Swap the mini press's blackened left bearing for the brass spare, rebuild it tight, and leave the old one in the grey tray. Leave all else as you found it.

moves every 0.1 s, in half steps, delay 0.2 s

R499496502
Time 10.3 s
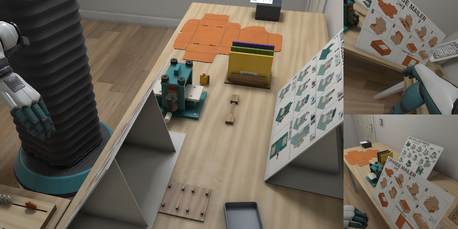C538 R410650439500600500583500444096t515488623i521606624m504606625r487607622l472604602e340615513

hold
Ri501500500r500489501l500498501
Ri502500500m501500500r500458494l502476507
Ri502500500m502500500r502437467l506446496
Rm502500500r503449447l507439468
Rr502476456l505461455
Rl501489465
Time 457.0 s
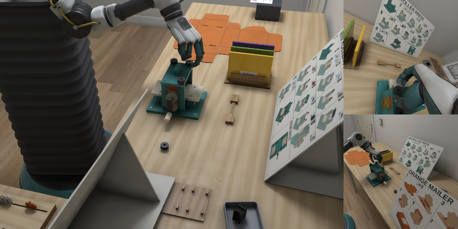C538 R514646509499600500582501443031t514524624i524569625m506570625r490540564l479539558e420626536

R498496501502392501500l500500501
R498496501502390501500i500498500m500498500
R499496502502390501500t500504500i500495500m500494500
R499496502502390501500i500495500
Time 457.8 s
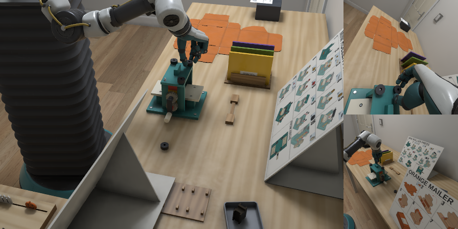C538 R514646509500600499553501585020t515528624i524563626m506563626r490540566l479539559e432610511

R496500501500480500500t500506498i499496499m500498499
R494500500500494500500t501513496i498493498m500496498r500500497l500500498
Rt501518494i498489497m499492497l501500497
Rr500500497
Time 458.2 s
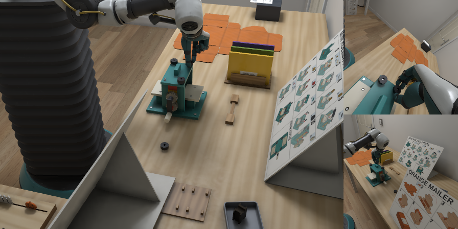C538 R514646509501600500523500597017t515529624i524562626m506560625r490540566l479539559e438604513

Rt502518494i498488496m499491496r500500497l501501497
R498498501499512502500r500500497
R498498501498546501500m500492497r500500497l500500498
R498498501498578499500t503518494r500500497l500500498
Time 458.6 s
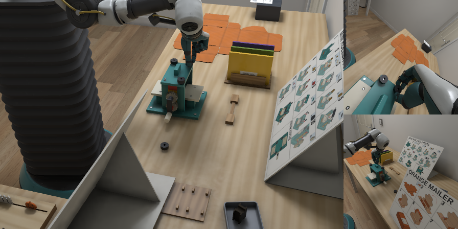C538 R514646509500600500524500597014t514531624i523561626m506559625r491540562l479539556e437605513

R496498501501596498500
R498498501500604500500r499501498l500501498
R497498503500608500500
R499498504498612499500
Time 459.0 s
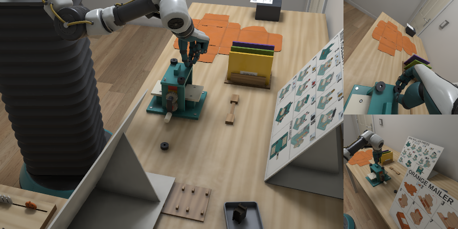C538 R514646509500600500573500568014t514531624i523561626m506559625r491540559l479540553e422618512

R499498504498610499500r500501499l500501499
R498498506498610499500
R499498504498610499500
R499498504500612500500t504518494r500501499l500501499
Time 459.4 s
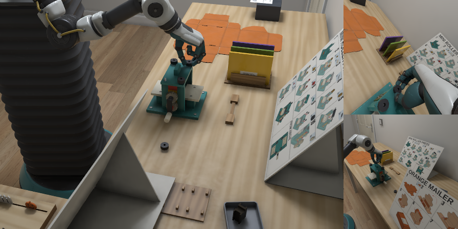C538 R514646509500600500600500493014t514530624i523561626m506559625r490541557l478541552e417627528

R501498504500612500500
R501498504498612501500
R500498506498612501500t505519494r500501499
R503498505498612501500
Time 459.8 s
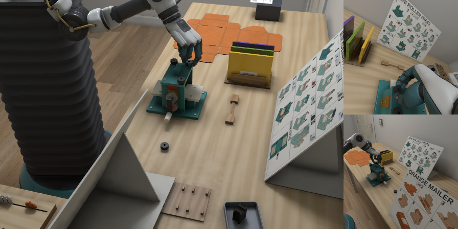C538 R513646509500600501563501422014t514530624i523560626m506558625r490542556l478542551e425623543

R503498505498608499500
R503498505498600499500
R503496503500584500500t504513497i499493498m500495498
R503492503500550500500t501503500i500498500m500499500
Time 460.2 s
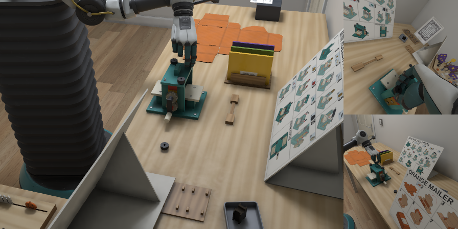C538 R513647509500600500487500401014t513530624i523560626m506558625r490543556l478542551e440609547

R503490503500510500500t500498500i500502500m500501500
R501490502500462500500t501496500i500503500m500503500
R501492502501424498500t502493499i500508499m500508499r500500501l500500501
R499494504501404498500t502493500m500509499r500500503l500498504
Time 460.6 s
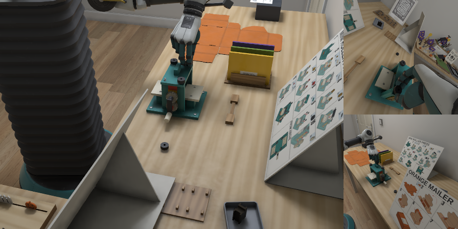C538 R513646509499600500459500409017t512529624i524561626m506560626r490543556l478542551e445604546

R497496503500394500500t501498500m500509499r500499503l501497504
R496496501500390500500m500503500r500498507l500499503
R498498501500388500500t501502500r500499504l501498503
R498496501501388498500r500500504l501498503
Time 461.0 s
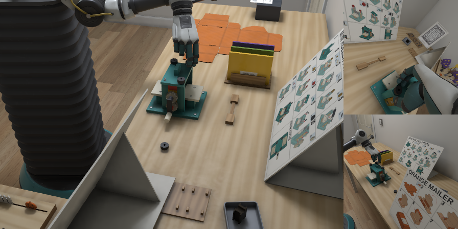C538 R514646509499600500524501403032t514522624i524569625m506570625r490542558l478540554e431618546

R499496502501388498500r500500502l501499503
R499496502501390498500
R499498502500392500500r500500502
R498498501502390501500l500500501
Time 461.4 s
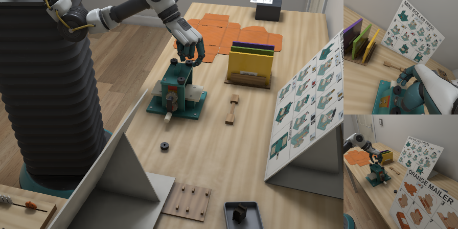C538 R514645509500600499593500462031t515524624i524569625m506570625r490541564l479538558e418627531

R499496502502388501500t500501500i500499500m500498500r500499502l500500501
R499494502502390501500t500504500i500496500m500495500
R498496501504390501500
R498494501504392501500t500504500i500496500m500495500
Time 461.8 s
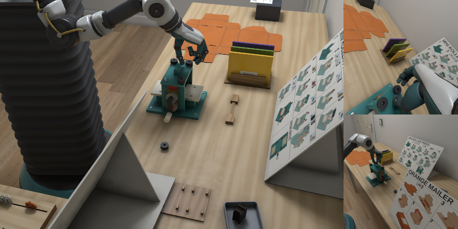C538 R514646509500600498591501542030t515524624i524569625m506569625r490540566l479539559e421620514

R498494501502402501500t500503500i500496500m500495500
R499494502502420501500t500503500i500496500m500495500
R497498503502454501500t500498500i500496500m500495500
R495502503502496501500i500501500m500495500
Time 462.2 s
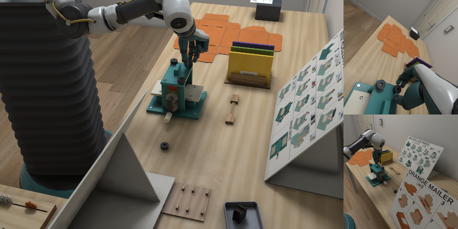C538 R514646509501600499537501593019t515529624i524564625m506562625r490540566l479539559e436606512

R496502501500544500500i500501500m500495500
R496498499500580500500t500501500i500499500m501500500
R496496501500598500500t500508499i500495499m500497498r500500499
R496498501500604500500t501514497i499492498m500493496r500500497l500501498
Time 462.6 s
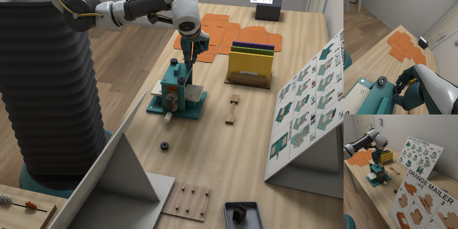C538 R514647510500600500545500589020t515526624i524564625m506559626r490540566l479539559e429612511

R498498501500608500500t502519495i498491497m499489495l501500497
R499498504500612500500t503517495r500500497l501501497
R499496504498612499500m499489495r500500497l501501497
R499496502498608499500r500500497
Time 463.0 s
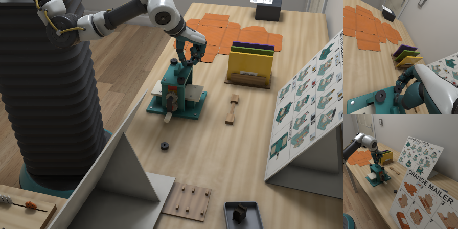C538 R514647509500600500595500532016t514530624i523561625m506560626r491540564l479539557e418624519

R499496502498610499500r500500497l500500498
R499496504498612501500r500500497l500500498
R499496504498614501500
R499496504498614499500t502517495r499501497l500501498
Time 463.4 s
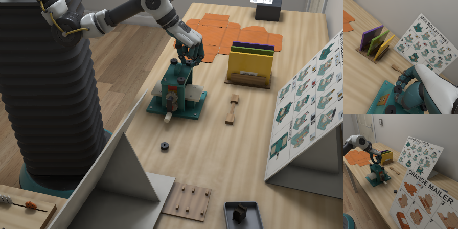C538 R514647509500600501588501453016t515530624i523561625m506560626r491540560l479540554e420626538

R501496504498614499500
R501496504498612501500
R501496502498608501500
R501496502498598499500i499493498r500502499l500501499
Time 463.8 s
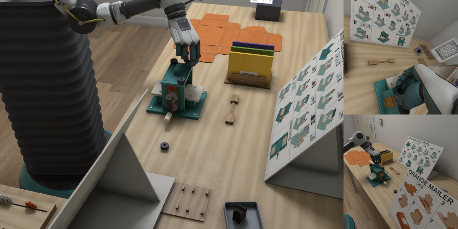C538 R514647509500600501524501403015t514530624i523560625m506560626r490541557l479541552e433617546

R499494504498582499500t502510498i500496499m500494498r500501499
R499490504500550500500t501502500i500499500m500499500r500499500l500500501
R499488502500506500500t501498500i500502500m500501500r500499501l500499501
R499488504500458500500t502496500i499504500m499503499
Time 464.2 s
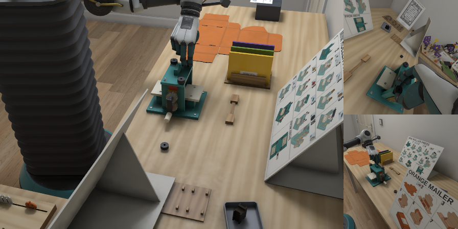C538 R514647509500600500460500408016t512530624i524560625m506561626r490542556l478542551e445603546

R499490504500422500500t501494500i500507500m500508499r500500501l500499501
R497496503500406500500t501495500i500506500m500508498r500500502l501499504
R496498501500398500500t501498500i501504500m501505499r500501505l501499503
R498498501500392500500i500502500r500500504
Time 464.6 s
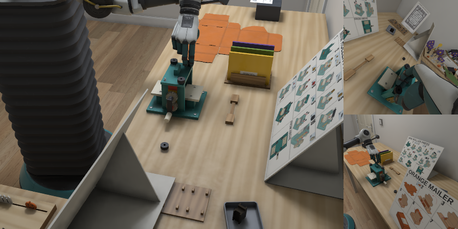C538 R514645510499600501496501400027t514525624i523566625m506567626r490540558l478540552e435615547

R498496501501390498500m500499500l500500502
R498496499501392498500r500500502
R498496501501390498500r500500502
R499496502501392498500r500500502l500500502
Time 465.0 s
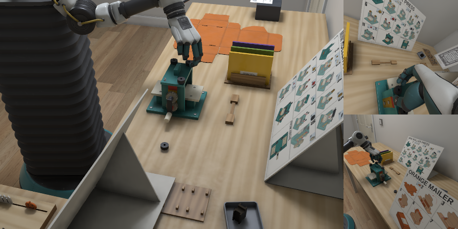C538 R514646509499600500569501427030t514524624i523569625m506570625r490541562l478540556e422625540

R499498502500392500500r500500502
R499498502500390500500r500500502l500500502
R499496502502390501500t501504500i500496500m500496500l501499502
R498494501504392501500
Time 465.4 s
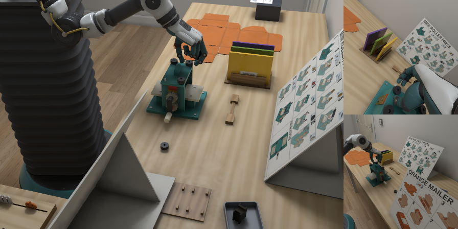C538 R514646509499600499600501500030t514524624i523569625m506570625r490541565l478540558e418625522

R498496501504392501500t500504500m500496500
R498496501502394501500t500504500i500496500m500496500
R498494501502398501500t500499500i500496500m500496500
R498496501502430501500i500496500m500496500
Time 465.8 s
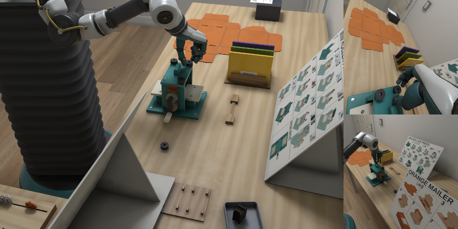C538 R514646509500600499569501573022t515528624i523565625m506565625r490541566l479539560e427614511

R497500503502466501500i500501500m500496500
R496500501i500501500m500496500
Rm500496500
Rt500504499i500497499m500499499
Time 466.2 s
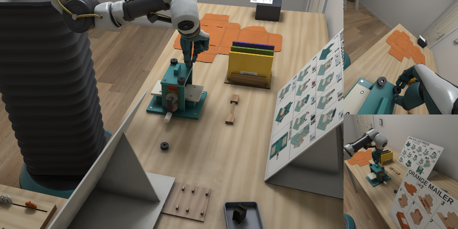C538 R514646510500600500531500595020t515526624i523563625m506560625r490541566l479539560e435607512

R498498501t501509498i500495499m500497498r500500498l500501498
R498498501500500500500t501515497i499492498m500494497r500500497l501500497
R498496501500502500500l501500497
R498498501500532500500t501510497i499494498m500495498r500500497l501500497
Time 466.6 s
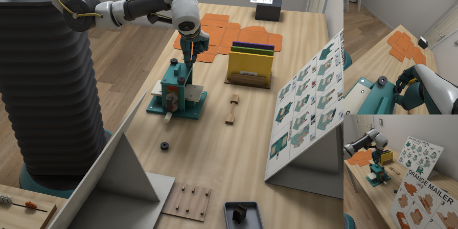C538 R514646509500600500532500595016t515529624i524562625m506560625r490541564l479539558e435607512

R498498501498572499500t500511497i499493498m500494498r500500497
R497498503498594499500t501512497l500500498
R497498503500598500500t501513496i498492497m500493497r500500497l500500498
R499498504501598498500t502515495i498491497m500492496l500500498
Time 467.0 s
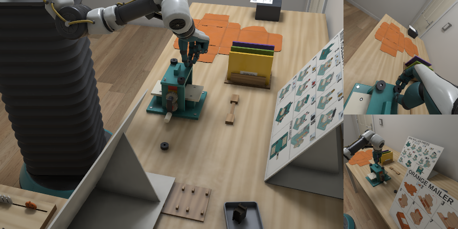C538 R514646509500600499569501572015t514530624i524562625m506560625r490540561l479539555e425616511

R499498504501598498500t503516495m500491496r500501497l500501498
R499498504500600500500m500492497l500501498
R499496504500600500500
R499496504498588499500r499501498l500501499
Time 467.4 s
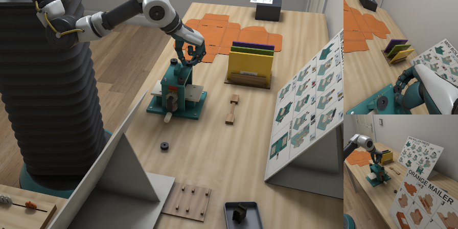C538 R514647509500600500600500507015t514530624i524561625m506559625r490541558l479540552e417625522

R499496504498576499500
R501496504500560500500
R501496504500544500500
R501496504500524500500t504517495r500501499l500501499
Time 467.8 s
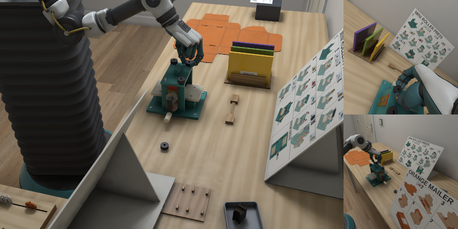C538 R514646509500600500588500452015t514530624i524561625m506559625r490542556l478541551e419627536

hold
R501496504500502500500
hold
R501496504500502500500
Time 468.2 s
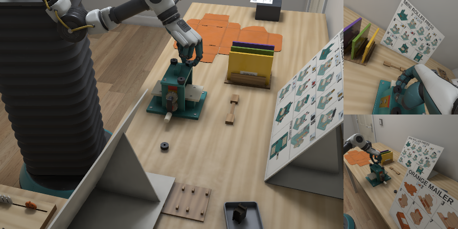C538 R514646509500600500582500443015t514530624i524561625m506559625r490543556l478542551e420626538

R501496504500520500500
R501496504500544500500t505517495
R501496504500558500500
R501496504500560500500
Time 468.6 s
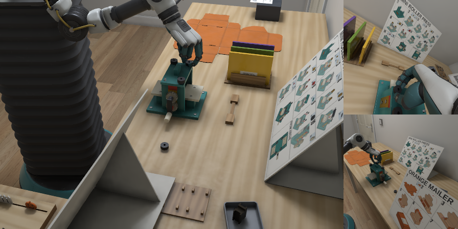C538 R513646509500600500572500431015t514530624i524561625m506559625r490543555l478542550e422625541

R501496504500540500500
R503496505500516500500
hold
hold
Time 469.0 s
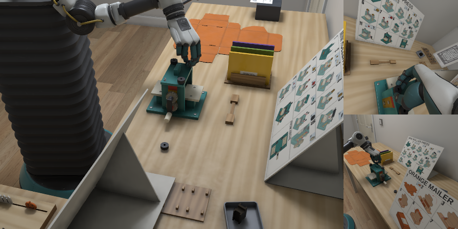C538 R513647509499600500549500413015t515530624i524561625m506559625r490543555l478542550e426623544

R501496504500526500500
R501496504500550500500
R503496505500558500500
R503496505498556499500
